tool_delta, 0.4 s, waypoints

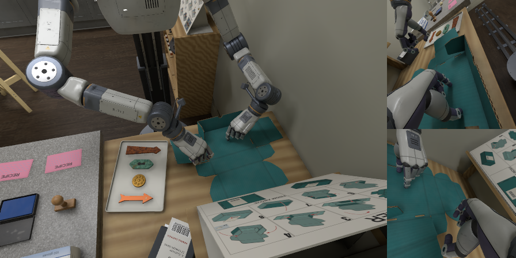R 24 665 359, 7 100 -3, 91 -8 -40, 26, tips 16 19 107, 16 75 108, 7 44 74, -10 40 66, -22 39 59. L 195 729 504, 2 100 0, 83 -1 56, 35, tips 16 -15 126, 16 -87 126, 6 -44 71, -10 -40 63, -21 -39 57. Base. Camera 747, 1 81 59, 100 -2 0

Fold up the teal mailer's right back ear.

R489513549500503463500t500500500i500500500m500500500r500500500l501500500 L501506522494502500527t499520498i499486498m500500502r500500503l500500502 B500500500
